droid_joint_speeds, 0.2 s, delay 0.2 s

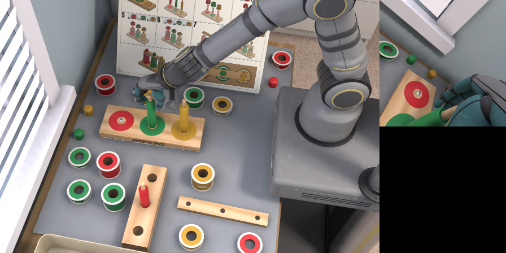R joints -9 14 -1 124 -64 16 84, 493 25 895, 0 0 -100, 95 -31 0, 30, tips 12 18 104, 20 61 106, 5 61 105. Torso joints 526. Base. Camera 296 720 1848, 8 -56 -83, -99 -16 2

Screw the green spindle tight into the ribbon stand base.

[-0.02, 0.01, 0.00, 0.00, -0.01, 0.03, 0.03, 0.76, -0.001, 0.028, 0.000, 0.000, -0.034, -0.005, 0.000, -0.043, 0.000, 0.000, 0.000, 0.000, 0.00]
